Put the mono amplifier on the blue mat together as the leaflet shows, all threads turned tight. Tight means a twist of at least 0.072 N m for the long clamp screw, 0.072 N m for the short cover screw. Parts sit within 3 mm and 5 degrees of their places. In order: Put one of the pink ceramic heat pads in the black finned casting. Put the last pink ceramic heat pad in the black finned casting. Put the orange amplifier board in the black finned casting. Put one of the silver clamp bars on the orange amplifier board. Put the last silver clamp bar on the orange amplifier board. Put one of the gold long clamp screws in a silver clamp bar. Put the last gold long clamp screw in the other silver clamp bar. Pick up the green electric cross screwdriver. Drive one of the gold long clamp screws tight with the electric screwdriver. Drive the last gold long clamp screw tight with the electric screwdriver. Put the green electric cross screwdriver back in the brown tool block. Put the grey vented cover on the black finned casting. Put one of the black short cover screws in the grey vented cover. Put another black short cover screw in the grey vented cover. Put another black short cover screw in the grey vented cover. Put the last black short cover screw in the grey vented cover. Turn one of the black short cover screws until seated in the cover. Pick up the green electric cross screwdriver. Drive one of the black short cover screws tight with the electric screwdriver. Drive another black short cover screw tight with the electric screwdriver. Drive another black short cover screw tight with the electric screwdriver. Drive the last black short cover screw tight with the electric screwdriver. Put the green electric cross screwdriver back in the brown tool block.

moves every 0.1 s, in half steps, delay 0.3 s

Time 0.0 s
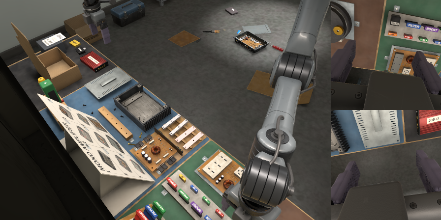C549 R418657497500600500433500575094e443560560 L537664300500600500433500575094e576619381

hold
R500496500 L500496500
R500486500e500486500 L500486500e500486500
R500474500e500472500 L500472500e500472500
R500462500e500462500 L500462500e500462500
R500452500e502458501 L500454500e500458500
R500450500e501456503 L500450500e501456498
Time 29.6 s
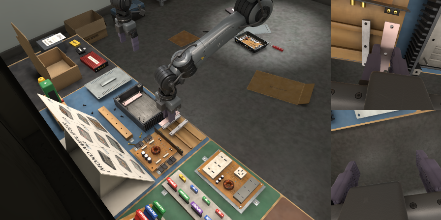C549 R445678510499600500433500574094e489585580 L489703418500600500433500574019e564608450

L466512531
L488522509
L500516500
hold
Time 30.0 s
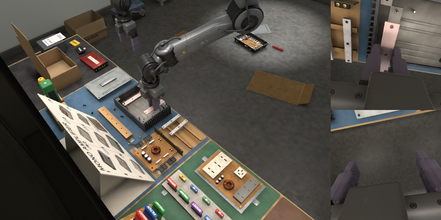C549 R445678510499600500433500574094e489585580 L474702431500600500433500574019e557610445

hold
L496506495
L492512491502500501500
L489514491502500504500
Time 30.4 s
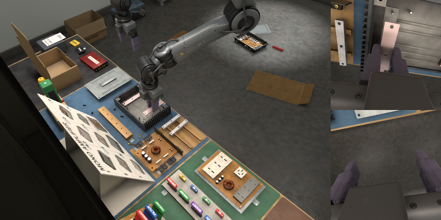C549 R445678510499600500433500574094e489585580 L474704432500600500433500574019e554611446

L491514492
L496512495502500501500
L497510498
L500512500
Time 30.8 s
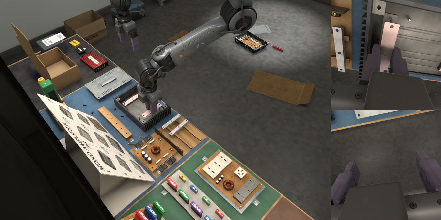C549 R445678510499600500433500574094e489585580 L472707430498600501433498574019e552611447

L502516501
L500520500
L500522500
L500520500
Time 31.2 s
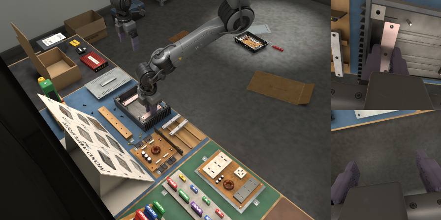C549 R445678510499600500433500574094e489585580 L472710430498600502433497574019e550612447

L500516500
L498508499
L500502500
hold
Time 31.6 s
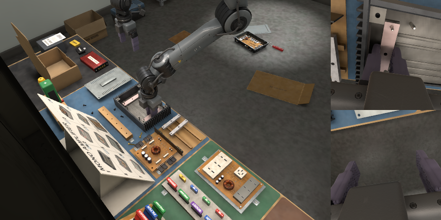C549 R445678510500600500433500574094e489585580 L472714430498600502433498574019e548612447

hold
hold
hold
L502502501
hold
hold
L502502501500500500510
L502502501500500500506
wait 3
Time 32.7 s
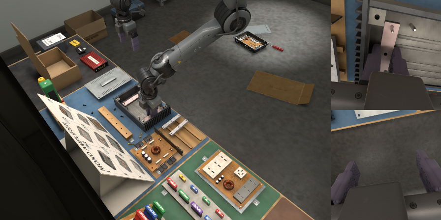C549 R445678510500600500433500574094e489585580 L472715430498600502433498574019e547612447

hold
hold
hold
L501484498
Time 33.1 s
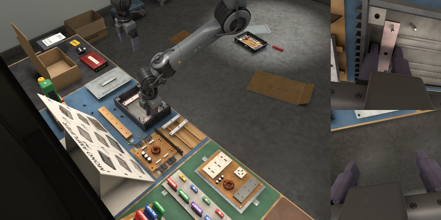C549 R445678510500600500433500574094e489585580 L472715430498600502433498574025e547612447

L501466498
L502440492
L505422482500500500525
L517446445
L526482409499500497500
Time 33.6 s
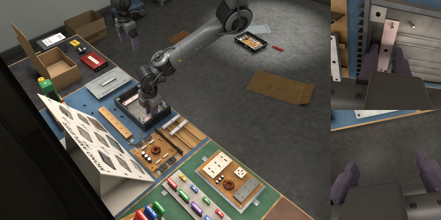C549 R445678510500600500433500574094e489585580 L472711430498600502433497574025e549612447

L531506389498502496500
L529516388
L528520397
L527518407498500499500
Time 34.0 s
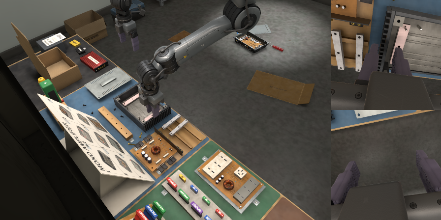C549 R445678510500600500433500574094e489585580 L475700418499600501433498574026e554611447

L520514433
L512508459
L505504482
hold
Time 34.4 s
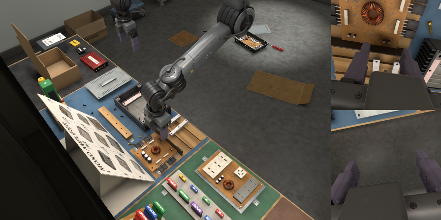C549 R445678510499600500433500574094e489585580 L482704395500600500433499575050e549612443

hold
hold
L492502493
L485508487
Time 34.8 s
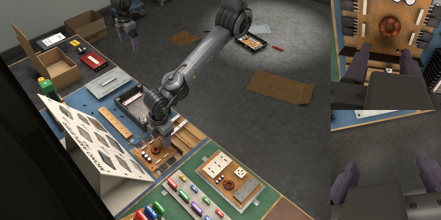C549 R445678510500600500433500574094e489585580 L483705390500600500433500574050e548613441

L475512479
L473516478
L481524485501500498500
L494528494
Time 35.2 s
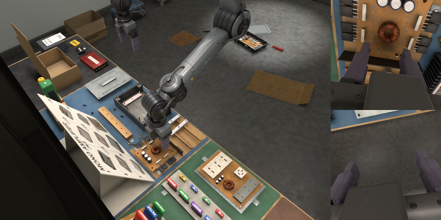C549 R445678510499600500433500574094e489585580 L481707388500600500433500575050e546613439

L500526500
L502520501
L500512500
hold
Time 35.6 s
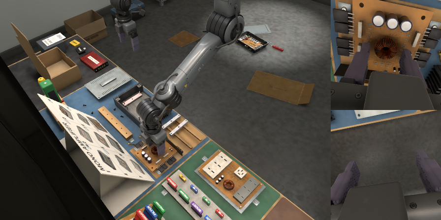C549 R445678510499600500433500574094e489585580 L478712385501600500433500575050e540614434

hold
L500498500499500502460
L500500500500500500460
L500500500500500500460
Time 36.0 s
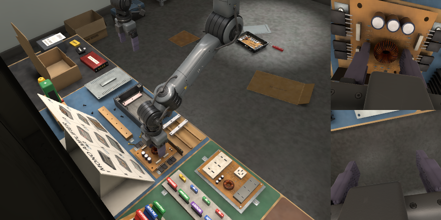C549 R445678510500600500433500574094e489585580 L478714385501600500433500574050e539614433

hold
hold
L500500500500500500460
L500500500500500500490
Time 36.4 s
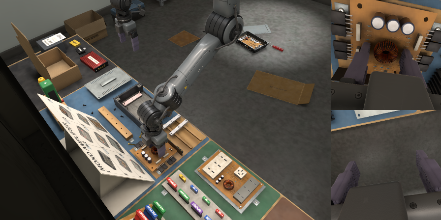C549 R445678510499600500433500574094e489585580 L478714385500600500433500575050e539614434

L500500500500500500490
L500500500500500500490
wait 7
L500488500
L500470500
L499444502
L499422511
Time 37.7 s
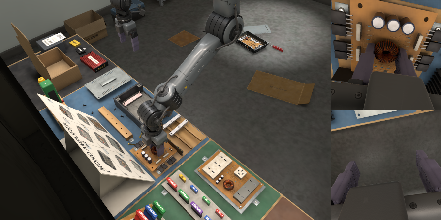C549 R445678510500600500433500574094e489585580 L478714385500600500433500574037e539614434

L491432545
L484456581
L479480603
L479496606
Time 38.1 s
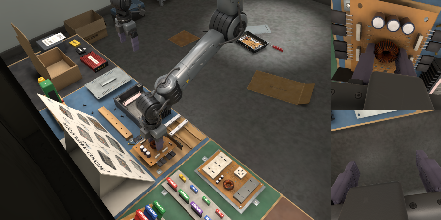C549 R445678510500600500433500574094e489585580 L478703386500600500433500575037e544613438

L478502607
L477502609
L477502609
L477500606500498500500
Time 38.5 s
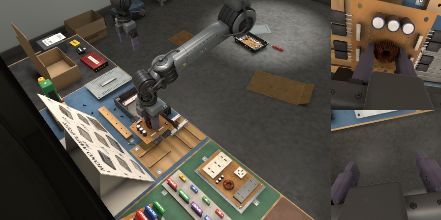C549 R445678510500600500433500574094e489585580 L474697407500600500433500574037e551612443

L479500598
L483500587
L487500564
L492498539
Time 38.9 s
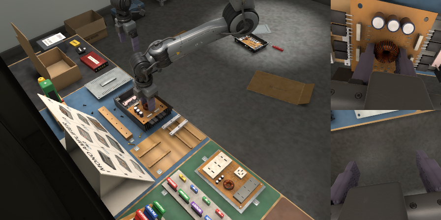C549 R445678510500600500433500574094e489585580 L469698431500600500433501574037e553612442

L496498516
hold
hold
hold
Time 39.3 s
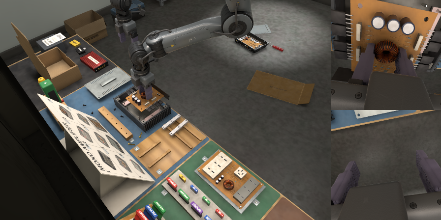C549 R445678510499600500433500574094e489585580 L466698445500600500432501574037e550612442

L492506498
L486514497
L480516495499502502500
L482516495
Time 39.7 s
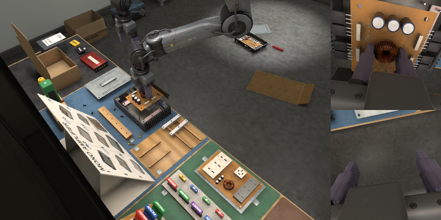C549 R445678510500600500433500574094e489585580 L466698446500600500432500574037e550612442

L490514497
L497512498
L498514499
L500520500
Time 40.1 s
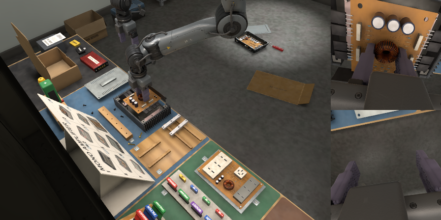C549 R445678510499600500433500574094e489585580 L462702445500600499433500574037e545613443

L500528500
L500532500
L498528499
L500522500
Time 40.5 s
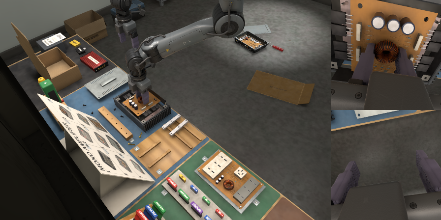C549 R445678510499600500433500574094e489585580 L462706445500600499433500574037e543613444

L503512499
L500502500
hold
hold
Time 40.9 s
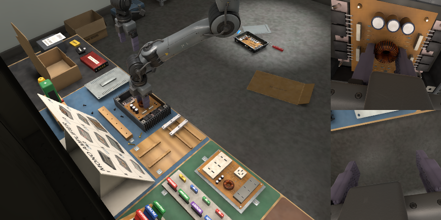C549 R445678510499600500433500574094e489585580 L462712445500600499433500574037e540613445

L500502500500500500513
hold
hold
hold
hold
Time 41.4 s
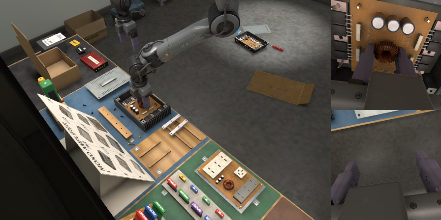C549 R445678510500600500433500574094e489585580 L462713445500600500433500574037e540613445

hold
hold
hold
hold
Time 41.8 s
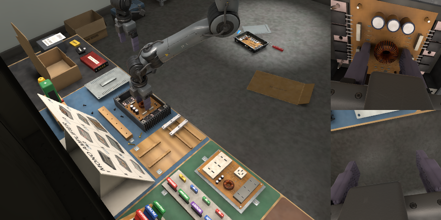C549 R445678510500600500433500574094e489585580 L462713445500600500433500574050e540613445

L500486500
L504470498500500500476
L521458487
L544454474
L569464459500498500500
L588478446
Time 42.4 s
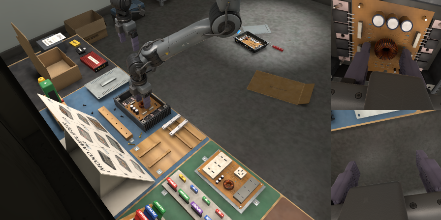C549 R445678510499600500433500574094e489585580 L462710445500600500433500574050e542613445

L597486442e586476503
L594490443
L585494447500498500500
L573502456
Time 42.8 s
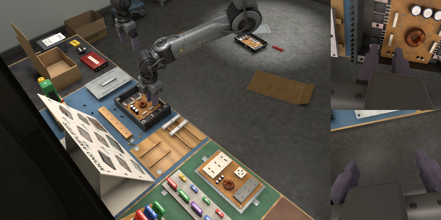C549 R445678510500600500433500574094e489585580 L476702436499600500433500574026e558610444

L543516473
L512524491
L498518499
L500506500
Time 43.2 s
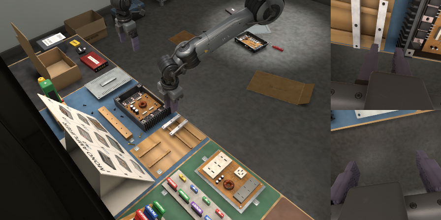C549 R445678510500600500433500574094e489585580 L495701425499600500432500573026e572604448

hold
hold
hold
hold
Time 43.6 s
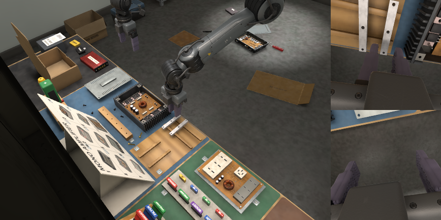C549 R445678510500600500433500574094e489585580 L496704424499600500432500573026e572605448

L492510493
L485524487
L479534484
L481538485
L488536489
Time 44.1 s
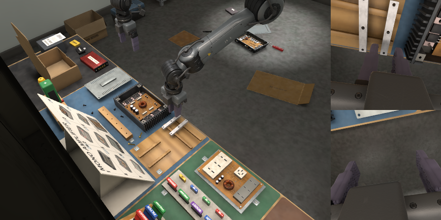C549 R445678510500600500433500574094e489585580 L496705423500600500432500573026e571605448

L496528495
L502516501
hold
hold
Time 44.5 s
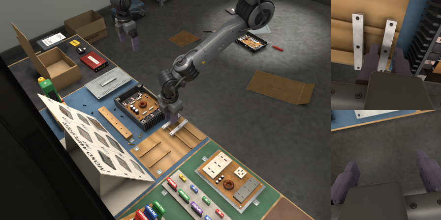C549 R445678510499600500433500574094e489585580 L492713420500600500432500573026e564608446

L500500500500500500494
L500500500
hold
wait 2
L500500500500500500494
